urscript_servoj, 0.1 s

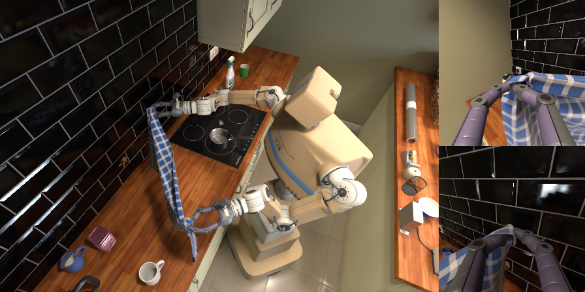R joints 63 44 -48 110 4 -76 147, 615 -356 1426, 96 -29 -5, -29 -96 0, 0, tips 0 -4 146, 0 6 147. L joints 33 -10 -26 115 52 -54 53, 586 191 1359, 100 3 -6, 3 -100 0, 0, tips 0 4 146, 0 -6 147. Torso joints 691. Camera 625 515 2165, -24 -60 -77, -94 34 3
servoj([1.1008, 0.7744, -0.8319, 1.9243, 0.0657, -1.3290, 2.5719]) # right
rq_move(255) # right
set_thumb([0.000, -0.004, 0.146]) # right
set_index([0.000, 0.006, 0.147]) # right
servoj([0.5777, -0.1678, -0.4453, 2.0056, 0.9124, -0.9402, 0.9223]) # left
rq_move(255) # left
set_thumb([0.000, 0.004, 0.146]) # left
set_index([0.000, -0.006, 0.147]) # left
set_torso([0.691])

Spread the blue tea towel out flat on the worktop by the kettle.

servoj([1.0986, 0.8224, -0.9452, 1.9117, 0.1935, -1.2976, 2.5661]) # right
set_thumb([0.000, 0.020, 0.130]) # right
set_index([0.000, -0.032, 0.120]) # right
servoj([0.6707, -0.1941, -0.4418, 1.9893, 1.0257, -0.9544, 0.8099]) # left
set_thumb([0.000, -0.021, 0.130]) # left
set_index([0.000, 0.032, 0.120]) # left
